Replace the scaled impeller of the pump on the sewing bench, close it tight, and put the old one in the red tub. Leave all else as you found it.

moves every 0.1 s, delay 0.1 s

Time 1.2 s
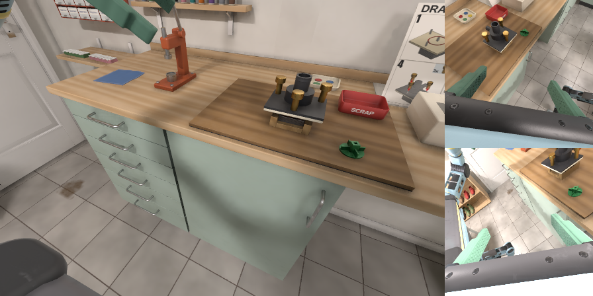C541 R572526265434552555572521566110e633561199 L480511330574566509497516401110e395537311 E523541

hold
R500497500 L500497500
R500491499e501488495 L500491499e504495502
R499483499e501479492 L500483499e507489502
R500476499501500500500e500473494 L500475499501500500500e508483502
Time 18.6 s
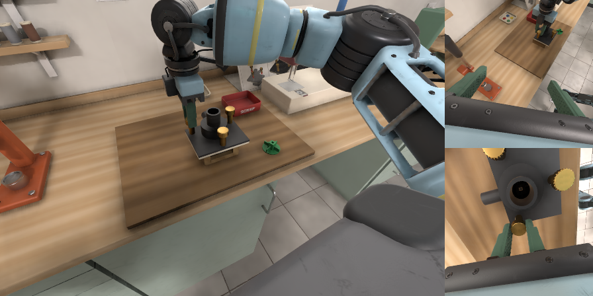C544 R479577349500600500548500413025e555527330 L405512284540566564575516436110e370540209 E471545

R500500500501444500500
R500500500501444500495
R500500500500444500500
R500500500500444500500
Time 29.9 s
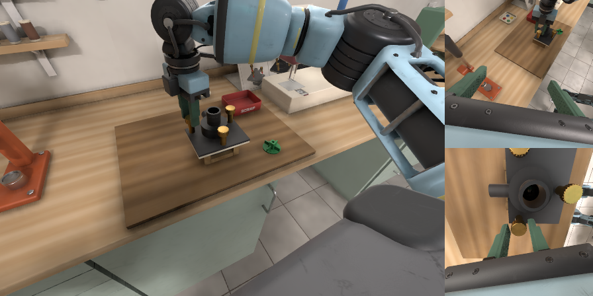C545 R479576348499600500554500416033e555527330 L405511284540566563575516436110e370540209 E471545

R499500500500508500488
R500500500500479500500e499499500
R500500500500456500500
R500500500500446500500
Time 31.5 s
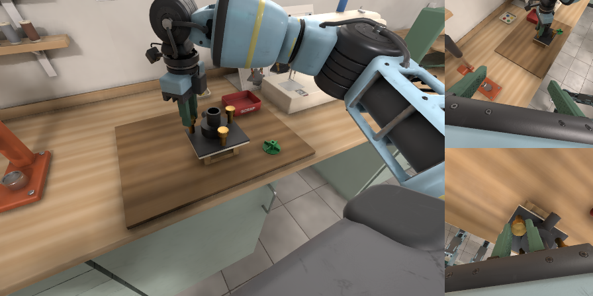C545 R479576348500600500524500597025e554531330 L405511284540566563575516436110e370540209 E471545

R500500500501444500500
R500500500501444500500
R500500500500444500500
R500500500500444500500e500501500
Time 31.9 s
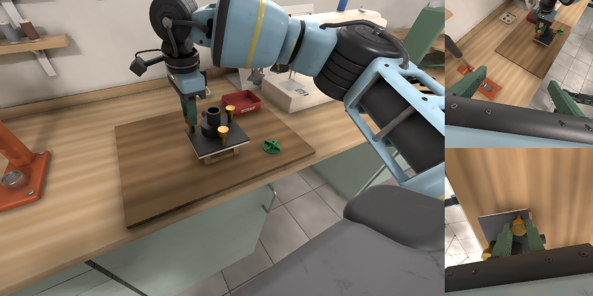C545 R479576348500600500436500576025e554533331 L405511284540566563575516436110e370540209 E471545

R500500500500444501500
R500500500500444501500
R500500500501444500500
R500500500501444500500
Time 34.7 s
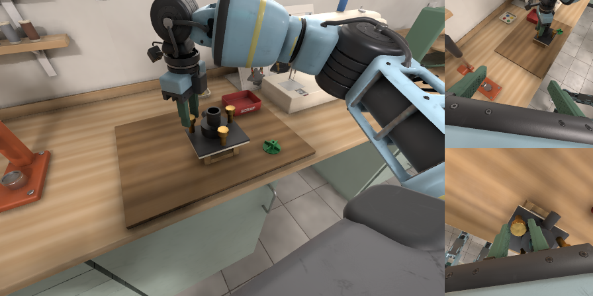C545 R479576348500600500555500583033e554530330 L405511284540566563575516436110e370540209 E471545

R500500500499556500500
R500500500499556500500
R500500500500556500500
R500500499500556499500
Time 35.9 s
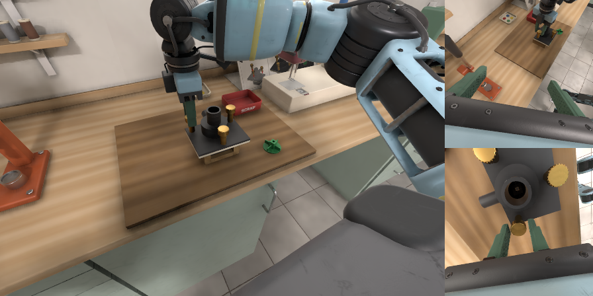C545 R480575348499600500528500404033e555525329 L405510284540566564575516436110e370539210 E471545

R500500500500456500500
R500500500500446500500
R500500500501444500500
R500500500501444500495
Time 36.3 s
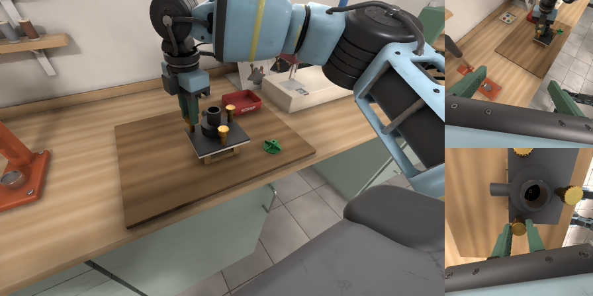C545 R480575348500600500573500431025e555526329 L405510284540566563575516436110e370539209 E471545

R500500500500444500500
R500500500500444500500e500501500
R500500500501444500500
R500500500501444501500
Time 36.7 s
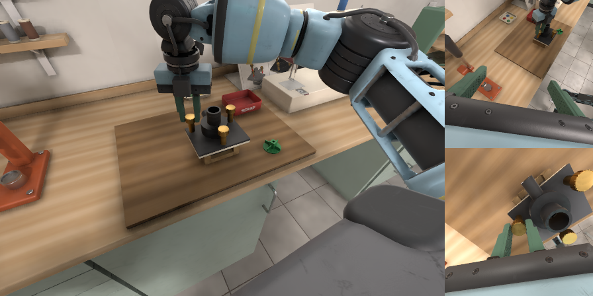C545 R479575348500600500598500518025e554529330 L405511284540566563575516436110e370540209 E471545

R500500500500444501500
R500500500500444500500
R500500500500444500500
R500500500500444500500
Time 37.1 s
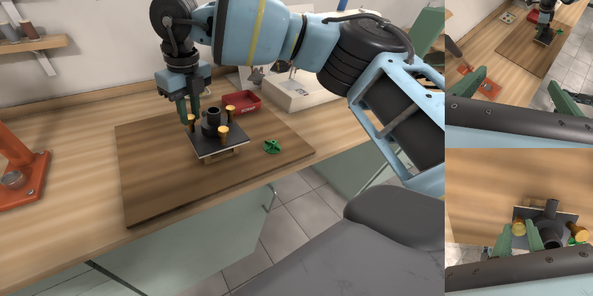C545 R479575348500600500552500585025e554531330 L405511284540566563575516436110e370540209 E471545

R500500500500444500500e500501500
R500500500500444501500
R500500500501444501500
R501500500501444500500
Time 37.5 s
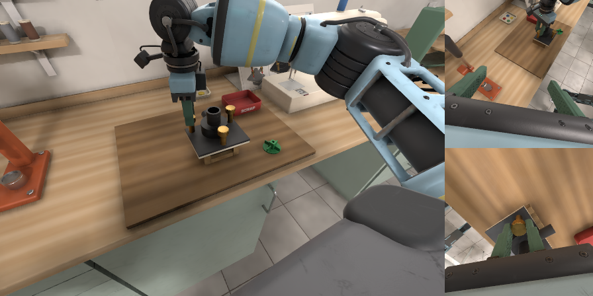C545 R479575348500600500472500596025e554532331 L405511284540566563575516436110e370540209 E471545

R501500500501444500500
R500500500501444500500e500500500
R500500500500444500500
R500500500500444500500
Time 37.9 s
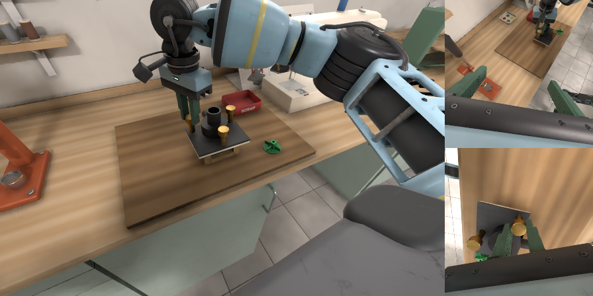C545 R479576348500600500415500553025e554533331 L405511284540566563575516436110e370540209 E471545

R500500500500444500500
R500500501501444500500
R500500501501444500500
R500500500500444500500e500500500
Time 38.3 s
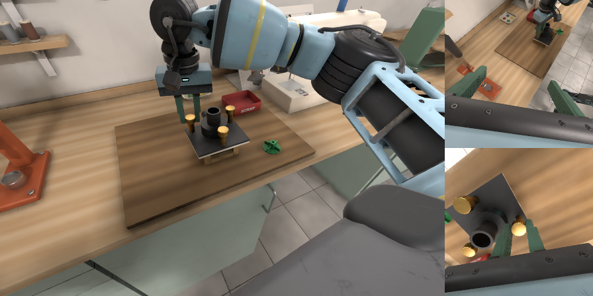C545 R479576348500600500407500463025e554535331 L405511284540566563575516436110e370540209 E471545

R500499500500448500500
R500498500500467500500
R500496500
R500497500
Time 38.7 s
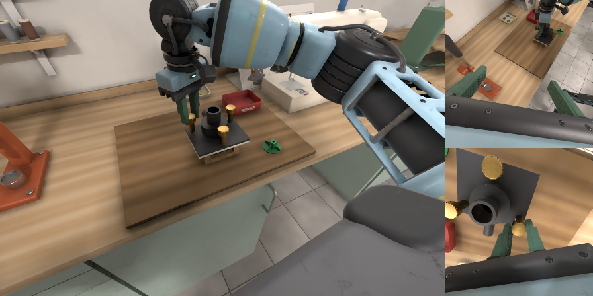C545 R479575348500600500445500417025e553534331 L405511284540566564575516436110e370539209 E471545

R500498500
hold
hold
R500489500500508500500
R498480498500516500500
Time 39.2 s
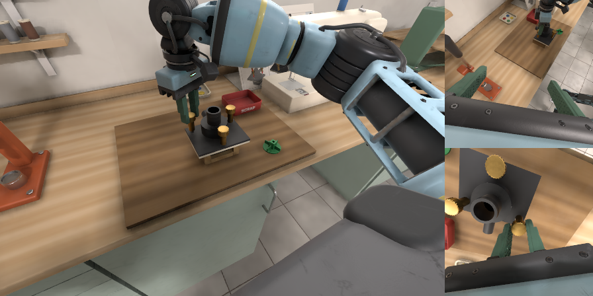C545 R480574348500600500444500417025e553533330 L405511284540566563575516436110e370540209 E471545

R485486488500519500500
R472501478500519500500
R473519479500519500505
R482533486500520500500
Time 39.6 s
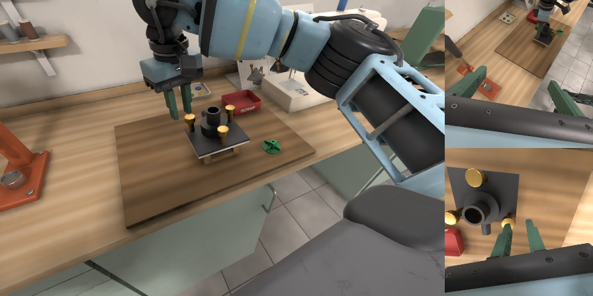C545 R472570342500600500423500436020e546532329 L405511284540566563575516436110e370540210 E471545

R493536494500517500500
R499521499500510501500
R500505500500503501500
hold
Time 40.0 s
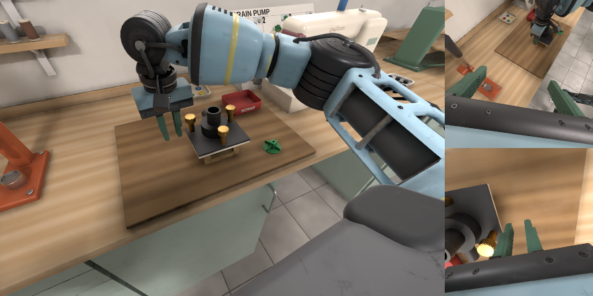C545 R469582339500600500412500453021e545536330 L405511284540566563575516436110e370539209 E471545

hold
hold
R500486500500500500503
R501472500500501500515
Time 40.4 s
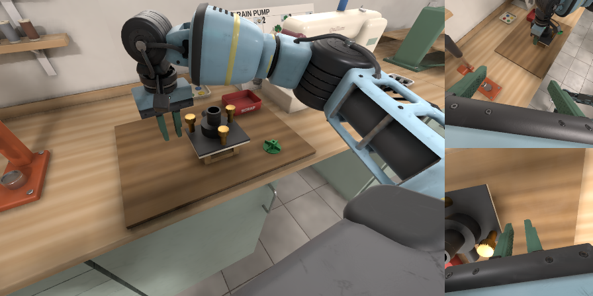C545 R469579339500600500412500453024e545535329 L405511284540566563575516436110e370539209 E471545

R505465502500508500500
R510468507500515499500
R519481515500519500500
R525496520499520500500
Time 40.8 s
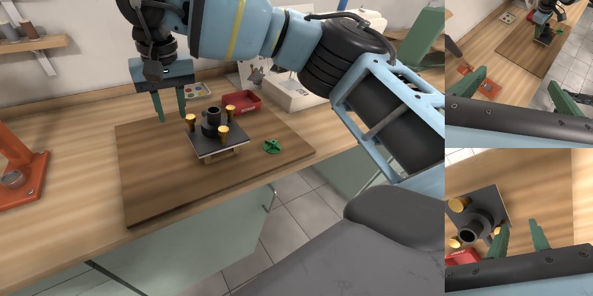C544 R472567342500600501406500467036e546530329 L405511284540566564575516436110e370540210 E471545

R521509517499520500500
R512516510500519500497
R505519504500519500497
R501517501500518500497
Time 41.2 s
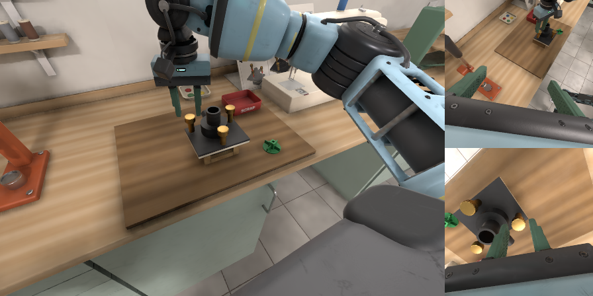C545 R479571348500600500400500496033e553531330 L405511284540566563575516436110e370540209 E471545

R500511501500511500500
R500504500
hold
R500499499500500500485
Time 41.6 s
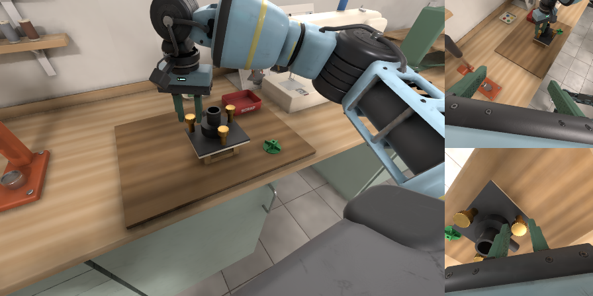C545 R479575348500600500400500509033e554534331 L405511284540566563575516436110e370539209 E471545

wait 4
R500500500500500500490
hold
hold
R500499500500477500500
R500499500501454500500
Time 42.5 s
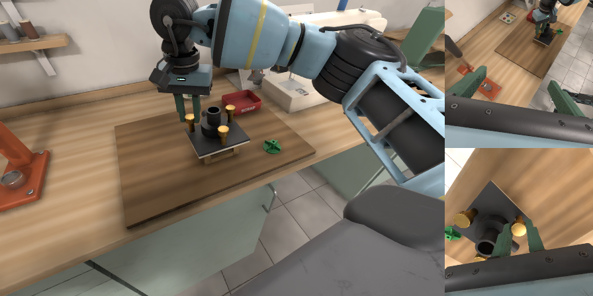C545 R479575348500600500400500510025e554534331 L405511284540566563575516436110e370540209 E471545

R500499500501444500500e500499500
R500499501501447500500
R500498501500466500500
R500496500500486500500
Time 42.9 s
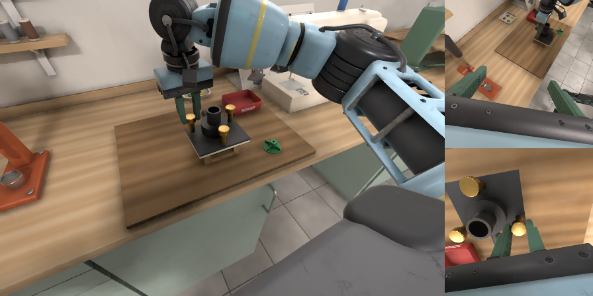C545 R480575348500600500422500438025e554534331 L405510284540566563575516436110e370539209 E471545

hold
hold
hold
hold
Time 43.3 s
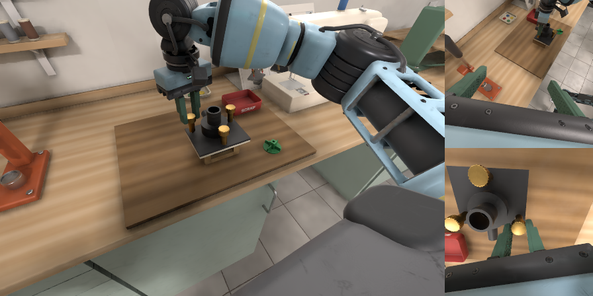C545 R479574348500600500426500433025e554534331 L405510284540566563575516436110e370539209 E471545

R500489500500508500500
R498480498499517500500
R485485487500520500500
R473500477500519500500
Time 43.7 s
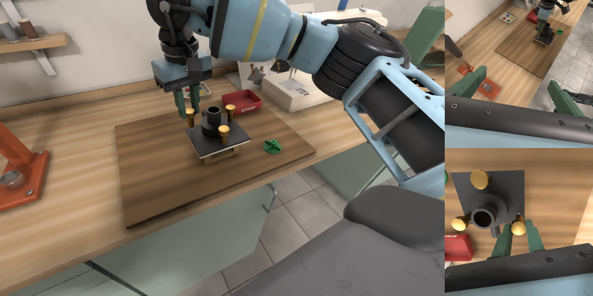C545 R479569347500600500416500446025e551531330 L405510284540566563575516436110e370539209 E471545

R473519478500519500500
R482534486500520500500
R492540495500519500500
R498539499500519500500
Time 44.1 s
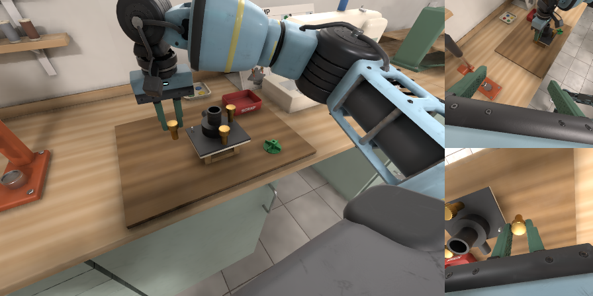C544 R469576339500600500405500468025e545534329 L405511284540566563575516436110e370539210 E471545

R500531500500520501500
R500522500500518501500
R500513501500511500500
R501509500
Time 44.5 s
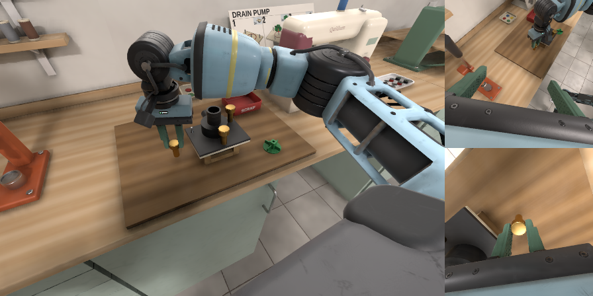C545 R469590339500600500400500496025e546541330 L405510284540566563575516436110e370539209 E471545

R500504500
hold
hold
hold
R500500500500500500514
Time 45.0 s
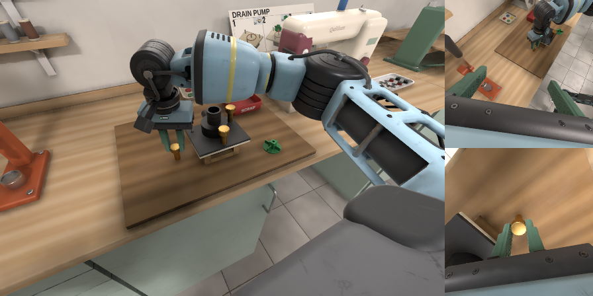C545 R469592339500600500400500499025e546542330 L405510284540566563575516436110e370539209 E471545

R500500500500500500511
hold
hold
R500493500500504500500e500494500
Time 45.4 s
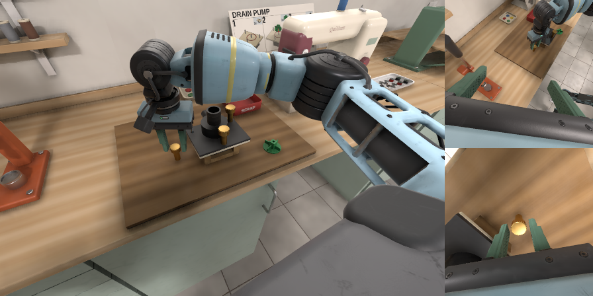C545 R469592339500600500400500499036e546542330 L405510284540566563575516436110e370539209 E471545

R500482499500512500500e500487499
R500467499500518500500
R500454500500520500500
R501449499499519500500
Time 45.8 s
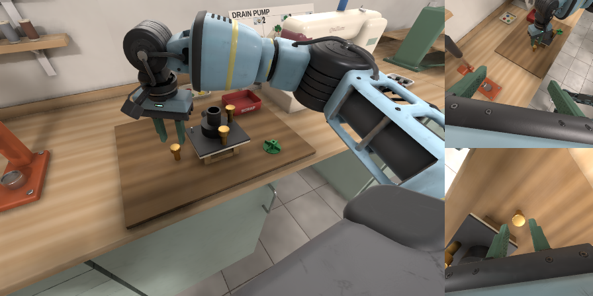C545 R469582339500600500402500518036e545537330 L405511284540566563575516436110e370539209 E471545

R501445499500519500500
R513458499500519500500e510468495
R534480498500519500500e535477500
R550497498500520500500
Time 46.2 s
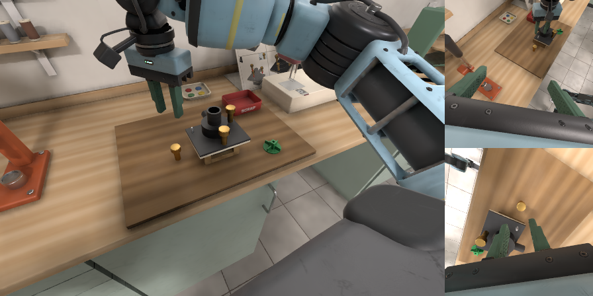C544 R476562339500600501413500549036e551523328 L405511284540566564575516436110e370540210 E471545

R555504497499520500500
R551507497499519500500
R543512497500519500500
R530516498500519500500
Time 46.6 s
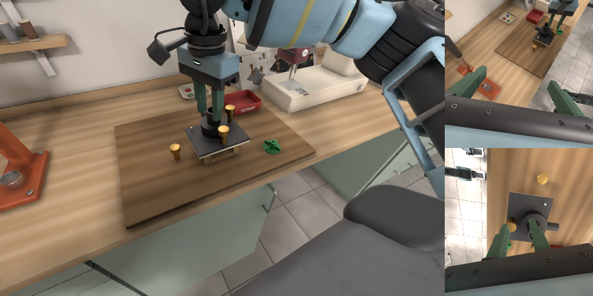C545 R497565337499600500431499572036e572526329 L405511284540566564575516436110e370540209 E471545

R514517499499519499500
R503514500499515499500
hold
hold
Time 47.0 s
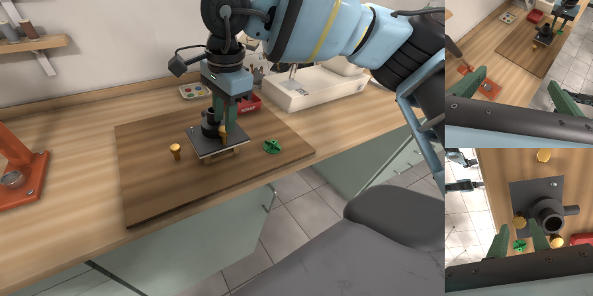C545 R500571337500600500447500585036e576528328 L405511284540566563575516436110e370540209 E471545

R500500500500500500500
hold
hold
R500506501500508500500
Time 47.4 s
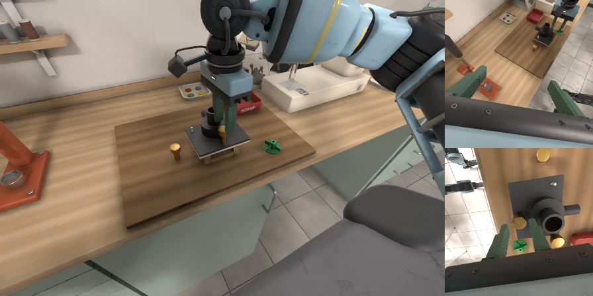C545 R500571337500600500448500585036e576528329 L405511284540566563575516436110e370540209 E471545

R500512501500516500500
R500513500500519500500
R499510500500522500500
R499506500500532500500e502497499
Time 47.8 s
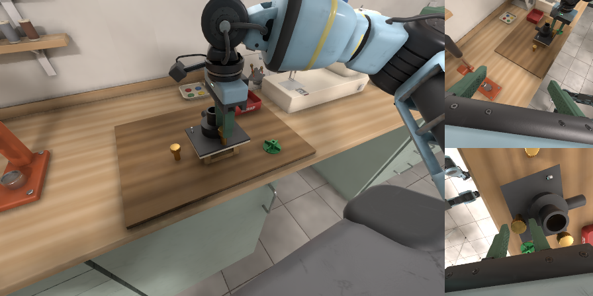C545 R500575337500600500468500595036e577529329 L405511284540566563575516436110e370540209 E471545

R500502500500543500500e500495499
R500500500500549500500
R500500500500550500500
R500500500500550500500e501492498
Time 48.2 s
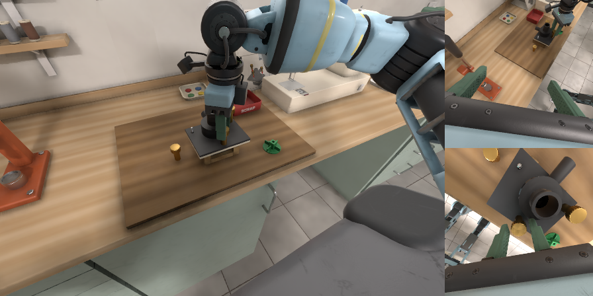C545 R500576337500600500540500592036e577528329 L405511284540566563575516436110e370540209 E471545

R500500500500550500500
R500500500500550500500
R500500500500550500500
R500500500500550500500
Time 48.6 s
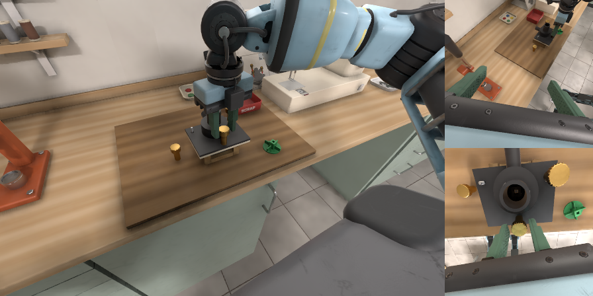C545 R500576337500600500592500540036e577526328 L405511284540566563575516436110e370540209 E471545

R500500500500550500500
R500500500500550500500e501493498
R500499500500550500500
R500499500500550500500
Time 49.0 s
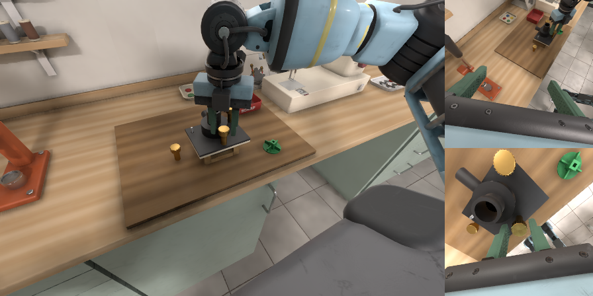C545 R500576337500600500594500467036e577523327 L405511284540566563575516436110e370540209 E471545

R500500500500550500500
R500501500500550500500e500493498
R499500500500546500500
R499499500500529500500
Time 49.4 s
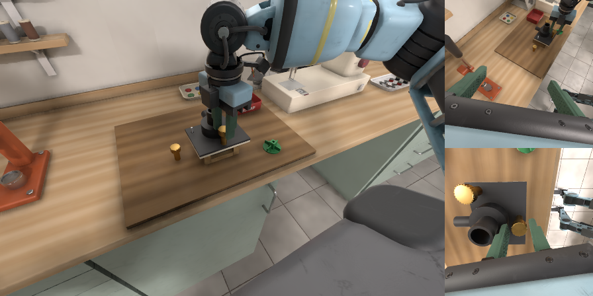C545 R500576337500600500555500417036e577522327 L405511284540566563575516436110e370540209 E471545

R500500500
hold
R501500500500500500482
R500500500
